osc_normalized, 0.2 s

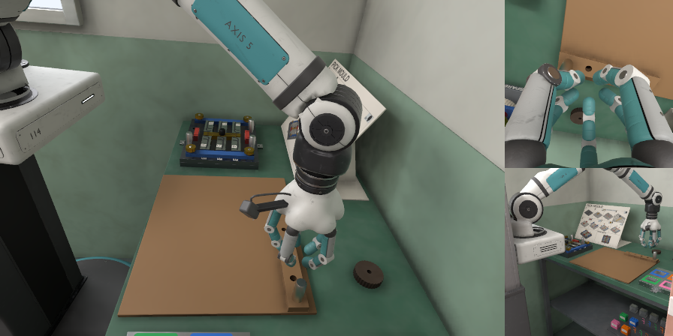R 679 -164 101, 0 1 -100, 50 86 0, 28, tips 0 -22 146, 21 -7 146, 13 18 146, -13 18 146, -21 -7 147. Base. Camera 601 -517 502, -3 83 -56, 99 9 8

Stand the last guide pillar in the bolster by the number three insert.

[0.041, -0.166, -0.021, 0.000, 0.000, 0.000, 0.64, 0.000, 0.000, 0.000, 0.000, 0.000, 0.000, 0.000, 0.000, 0.000, 0.000, 0.000, 0.000, 0.000, 0.000, 0.000, 0.000, 0.000, 0.000]
